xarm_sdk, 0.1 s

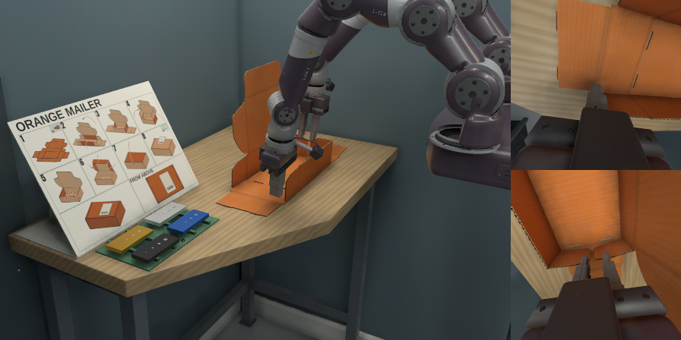R 537 -118 79, 8 0 -100, 100 2 8, 26. L 465 209 39, 13 -13 -98, -1 -99 13, 0. Base. Camera -79 1246 582, 46 -80 -39, -86 -51 1
right.set_servo_cartesian([536.9, -117.8, 79.0, 175.6, 0.0, 91.1])
right.set_gripper_position(238)
left.set_servo_cartesian([464.8, 208.9, 39.5, 172.4, -7.3, 0.4])
left.set_gripper_position(0)
base.move(0.0, 0.0, 0.0)

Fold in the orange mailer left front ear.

right.set_servo_cartesian([536.1, -117.2, 69.6, 176.3, -0.1, 91.1])
right.set_gripper_position(264)
left.set_servo_cartesian([429.4, 207.5, 36.6, 170.1, -8.5, 0.7])
